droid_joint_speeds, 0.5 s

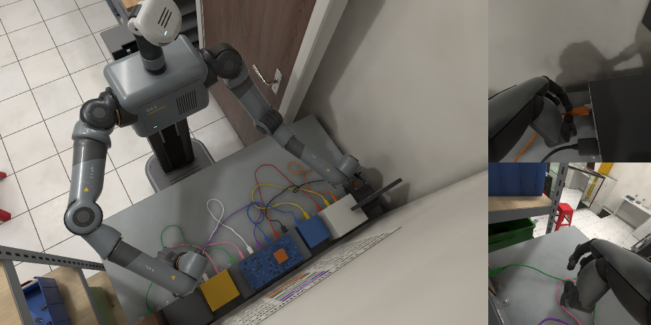R joints 73 52 -87 69 -94 104 12, 530 -281 125, 15 -20 -97, -91 -41 -6, 10, tips 17 28 107, 26 65 109, 6 44 75, -13 40 66. L joints 35 19 22 47 -19 -73 101, 620 555 31, 34 -13 -93, 31 -92 25, 0, tips 17 -37 107, 24 -52 108, 6 -44 67, -13 -40 59. Torso joints 766. Base. Camera 674 -149 1342, -26 25 -93, 53 84 7

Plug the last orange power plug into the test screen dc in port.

[0.00, -0.01, 0.00, -0.01, 0.00, 0.00, -0.01, 0.89, 0.000, 0.000, 0.000, 0.000, 0.000, 0.000, 0.000, 0.000, 0.000, 0.000, 0.000, 0.000, 0.07, 0.03, -0.02, -0.11, 0.01, 0.03, 0.02, 1.00, 0.000, 0.000, 0.000, 0.000, 0.000, 0.000, 0.000, -0.002, -0.006, 0.000, -0.002, -0.001, 0.000, 0.000, 0.000, 0.002]
